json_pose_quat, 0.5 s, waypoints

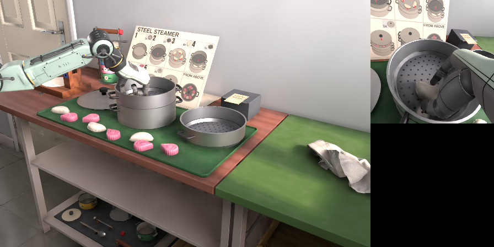R 528 -360 99, 20 27 -94, 69 -72 -6, 24, tips 19 26 149, 19 86 150, 8 52 88, -13 49 79. Camera -498 -1016 558, 83 36 -43, 40 -92 1
{"arm": {"position": [0.528, -0.360, 0.099], "rotation": [0.091, -0.915, -0.365, -0.148], "gripper": 0.024, "thumb": [0.019, 0.026, 0.149], "index": [0.019, 0.086, 0.150], "middle": [0.008, 0.052, 0.088], "ring": [-0.013, 0.049, 0.079]}}

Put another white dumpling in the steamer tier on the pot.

{"arm": {"position": [0.519, -0.351, 0.111], "rotation": [0.244, -0.909, -0.328, -0.084], "middle": [0.008, 0.053, 0.089], "ring": [-0.014, 0.049, 0.079]}}
